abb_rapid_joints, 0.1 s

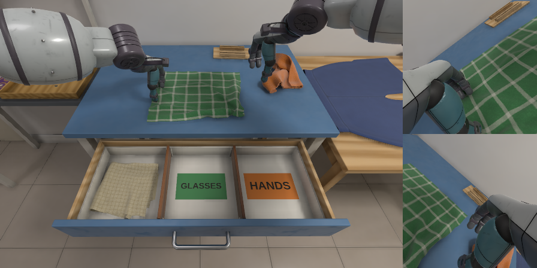R joints 143 47 -120 103 70 -48 54, 822 -197 230, 1 -2 -100, 98 21 1, 62, tips 22 17 153, 30 99 155, 6 99 154. L joints 125 45 -108 100 55 -56 67, 834 165 135, 0 0 -100, -100 6 0, 62, tips 21 -17 153, 30 -99 155, 6 -100 154. Torso joints 379. Base. Head 0 50. Camera 229 0 599, 64 0 -77, 0 -100 0
T_ROB_R: MoveAbsJ [143.1,47.4,-120.2,103.1,70.1,-47.5,53.6], vmax, fine, tool0;
T_ROB_R: g_MoveTo 61.8;
T_ROB_R: Set_thumb [21.6,16.9,153.1];
T_ROB_R: Set_index [29.8,98.8,154.6];
T_ROB_R: Set_middle [5.6,99.3,154.1];
T_ROB_L: MoveAbsJ [125.3,44.6,-107.5,100.2,55.1,-55.5,67.0], vmax, fine, tool0;
T_ROB_L: g_MoveTo 62.1;
T_ROB_L: Set_thumb [21.1,-16.9,152.5];
T_ROB_L: Set_index [30.3,-98.9,154.5];
T_ROB_L: Set_middle [5.9,-99.9,154.4];
Set_torso [379.4];
Set_base [0.0,0.0,0.0];
Set_head [0.0,50.1];

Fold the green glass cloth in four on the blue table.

T_ROB_R: MoveAbsJ [143.1,47.3,-120.2,103.0,70.2,-47.5,53.5], vmax, fine, tool0;
T_ROB_R: g_MoveTo 61.9;
T_ROB_R: Set_thumb [21.6,17.0,152.9];
T_ROB_R: Set_index [29.8,98.7,154.6];
T_ROB_R: Set_middle [5.6,99.2,154.1];
T_ROB_L: MoveAbsJ [125.0,44.9,-107.6,99.8,55.7,-55.2,66.2], vmax, fine, tool0;
T_ROB_L: g_MoveTo 62.2;
T_ROB_L: Set_thumb [21.1,-17.0,153.6];
T_ROB_L: Set_index [29.3,-98.9,154.5];
T_ROB_L: Set_middle [5.7,-100.4,155.3];
Set_base [0.1,0.0,0.0];
Set_head [0.0,50.0];
